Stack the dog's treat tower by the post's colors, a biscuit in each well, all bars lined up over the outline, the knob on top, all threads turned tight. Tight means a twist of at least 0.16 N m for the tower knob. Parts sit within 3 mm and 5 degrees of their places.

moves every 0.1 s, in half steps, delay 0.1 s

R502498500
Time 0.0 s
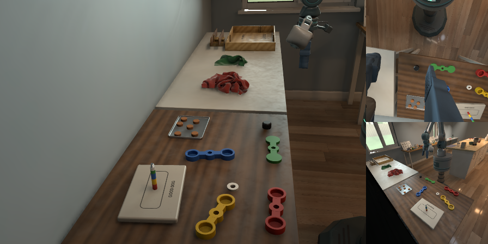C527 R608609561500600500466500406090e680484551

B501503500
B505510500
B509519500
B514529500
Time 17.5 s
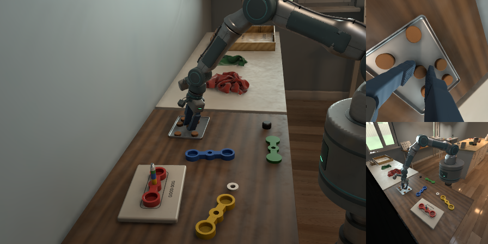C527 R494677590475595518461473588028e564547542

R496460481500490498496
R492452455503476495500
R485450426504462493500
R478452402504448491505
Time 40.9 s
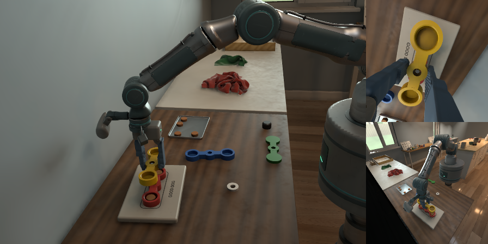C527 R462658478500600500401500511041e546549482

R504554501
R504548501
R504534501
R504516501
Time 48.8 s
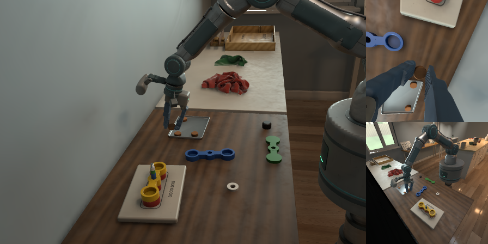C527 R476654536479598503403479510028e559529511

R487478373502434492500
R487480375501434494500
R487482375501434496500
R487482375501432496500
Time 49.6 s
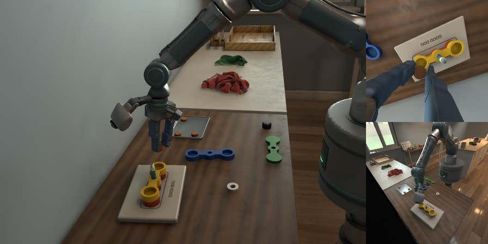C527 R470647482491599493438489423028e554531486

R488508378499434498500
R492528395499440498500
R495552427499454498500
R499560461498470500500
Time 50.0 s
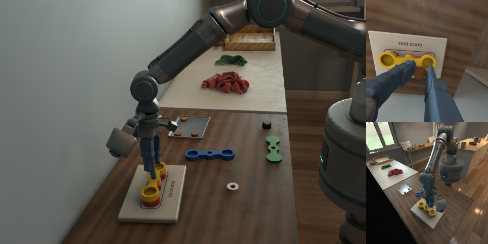C527 R467651458497599490478490403028e550541475

R501554486498484500500
R502532499498492501500
R501512502
hold
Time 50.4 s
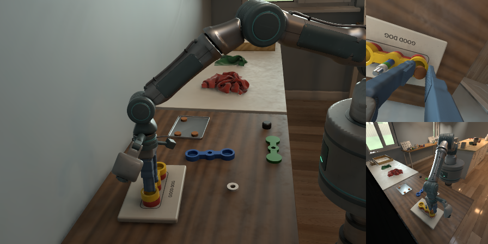C527 R467661455499599489490489401028e547546474

R504498501
hold
R503502503
R502510507
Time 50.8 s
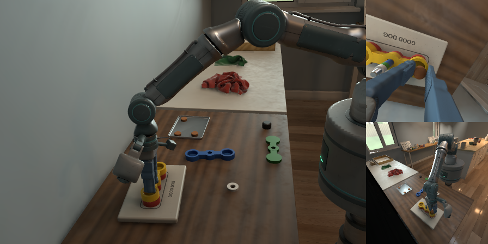C527 R467662455499599489490489401028e547547474

R502518507502502500500
R503520503
R504512501500500500500
hold
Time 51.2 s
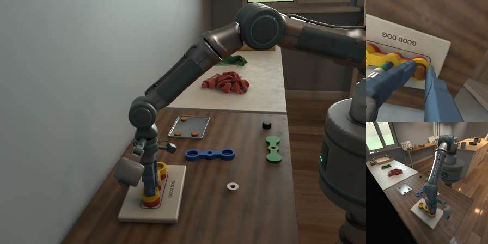C527 R467666456499599490489490401028e546549474

hold
hold
hold
R502500500500500500510
hold
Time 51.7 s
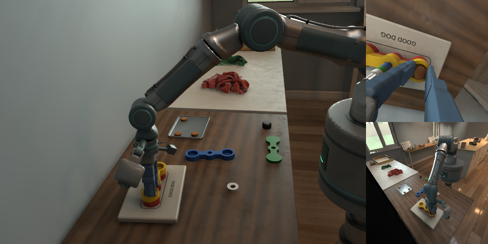C527 R467666456499599489489489401031e546549474

hold
hold
R503494503
R503482503500500500494
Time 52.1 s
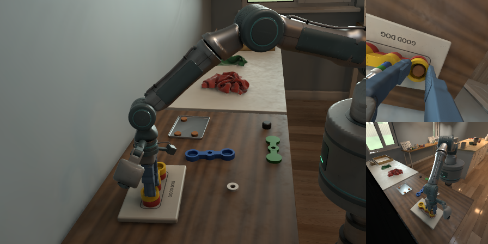C527 R467665456499599490489490401038e546549474

R503478503
R504484501
hold
hold
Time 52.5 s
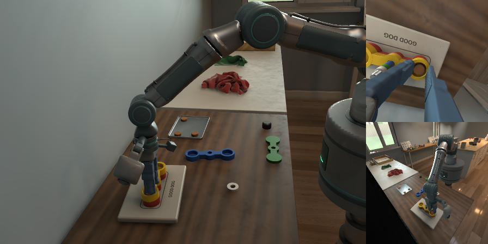C527 R467663456499599490489490401031e547548474

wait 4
R503496503
R505496505
hold
hold
hold
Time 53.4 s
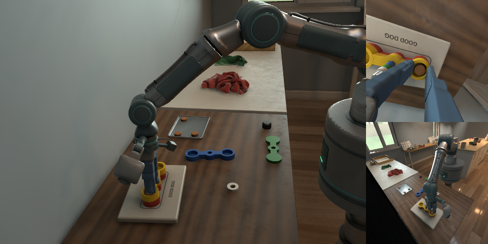C527 R467663456499599490489490401031e547547474

R502480500500502500505
R503458503500504500500
R504432509500508502500
R505420522498512501500
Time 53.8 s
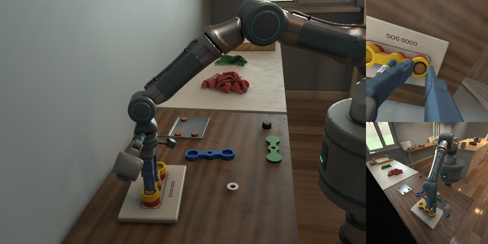C527 R467658457499599490487490401036e549542475

R510426554498520501500
R515446584498528501500
R516468605498532501500
R515486609500532502500
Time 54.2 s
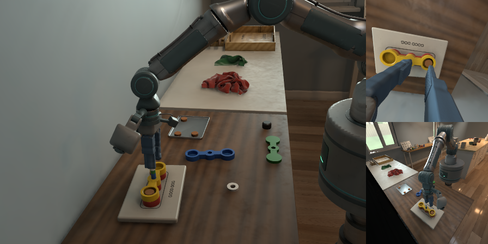C527 R469645469495599488471488405036e554531484

R516498611500532502500
R516502611499532504500
R518506611499534504500
R518508611499534504500
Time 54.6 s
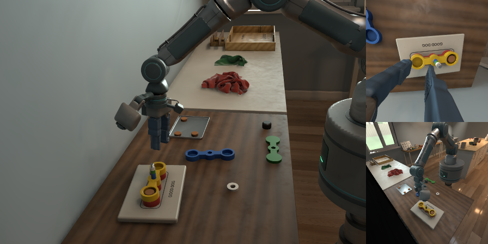C527 R472645493490599489450485415036e557527496

R518512611500532502500
R516514611500532502500
R516514611499532504500
R516514611499532504500
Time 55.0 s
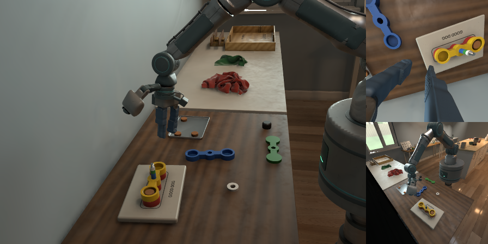C527 R475648516486599490431483430036e559528508

R518516611499532504500
R516516611499532504500
R517516609499532504500
R517518609499532504500
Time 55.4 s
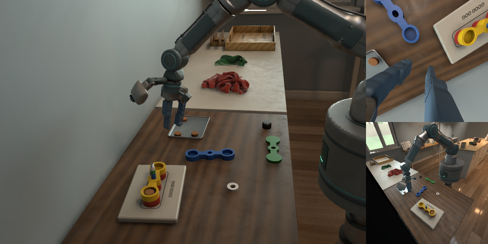C527 R478652540481598492417480448036e561531520

R517520609499534504500
R517520609499534504500
R517520607499532504500
R515520607501532504500
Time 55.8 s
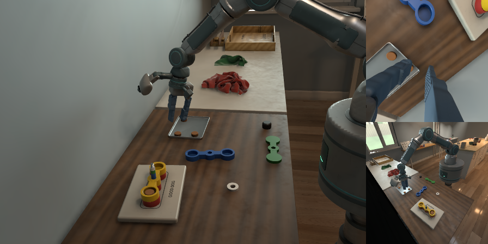C527 R482657566477597496406477473036e563537532

R515522607501532504500
R517524607499532506500
R517526607499532506500
R516526605499532506500
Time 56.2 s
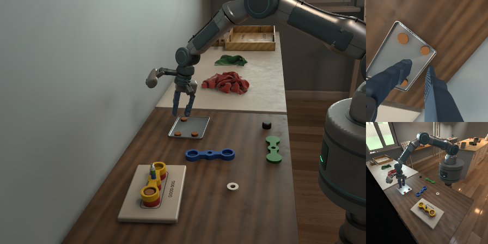C527 R484662587474597500404474493036e566546543

R514528596499528504500
R513530581499524504500
R510532552501516502500
R505530524501510502500
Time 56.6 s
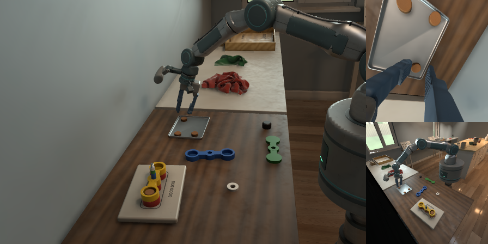C527 R487670607472596503405472513036e568558552

R501518504
hold
hold
hold
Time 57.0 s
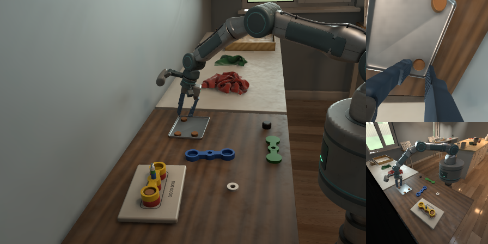C527 R487673608471596504405471515036e567561552

hold
hold
R501496496
R499496494
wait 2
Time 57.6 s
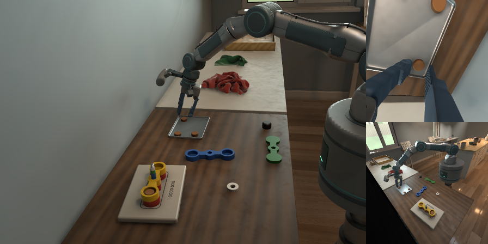C527 R487673607471596504405471515036e567560552

hold
R500510498
R499522496
R501526496
